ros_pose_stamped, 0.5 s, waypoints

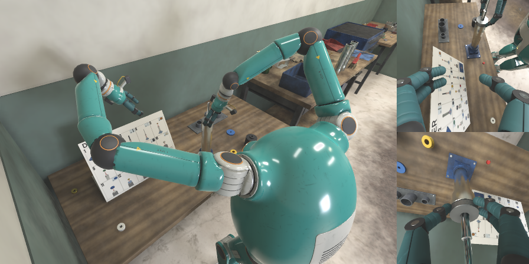R 418 56 299, 22 18 -96, -55 84 3, 43, tips 0 -29 145, 12 27 145, -12 36 146. L 494 367 410, 5 -64 -77, -100 -8 1, 57, tips 0 37 136, 12 -37 137, -12 -37 137. Base. Camera -243 507 921, 65 -38 -66, -47 -88 5
right_pose: {position: {x: 0.4182, y: 0.0557, z: 0.2990}, orientation: {x: -0.280, y: 0.949, z: 0.055, w: 0.130}}
right_gripper: {position: 0.0430}
right_thumb: {thumb_x: 0.0000, thumb_y: -0.0289, thumb_z: 0.1447}
right_index: {index_x: 0.0115, index_y: 0.0267, index_z: 0.1453}
right_middle: {middle_x: -0.0115, middle_y: 0.0356, middle_z: 0.1463}
left_pose: {position: {x: 0.4939, y: 0.3674, z: 0.4102}, orientation: {x: 0.690, y: -0.638, z: 0.249, w: 0.234}}
left_gripper: {position: 0.0572}
left_thumb: {thumb_x: 0.0000, thumb_y: 0.0374, thumb_z: 0.1357}
left_index: {index_x: 0.0115, index_y: -0.0370, index_z: 0.1369}
left_middle: {middle_x: -0.0115, middle_y: -0.0368, middle_z: 0.1370}
base: {forward: 0.0000, left: 0.0000, turn_left: 0.000}

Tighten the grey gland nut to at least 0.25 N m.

right_pose: {position: {x: 0.4222, y: 0.0581, z: 0.2993}, orientation: {x: -0.276, y: 0.950, z: 0.054, w: 0.133}}
right_gripper: {position: 0.0478}
right_thumb: {thumb_x: 0.0000, thumb_y: -0.0323, thumb_z: 0.1447}
right_index: {index_x: 0.0115, index_y: 0.0299, index_z: 0.1454}
right_middle: {middle_x: -0.0115, middle_y: 0.0386, middle_z: 0.1463}
left_pose: {position: {x: 0.4948, y: 0.3681, z: 0.4096}, orientation: {x: 0.691, y: -0.638, z: 0.249, w: 0.234}}
left_gripper: {position: 0.0571}
left_thumb: {thumb_x: 0.0000, thumb_y: 0.0375, thumb_z: 0.1357}
left_index: {index_x: 0.0115, index_y: -0.0369, index_z: 0.1370}
left_middle: {middle_x: -0.0115, middle_y: -0.0367, middle_z: 0.1371}
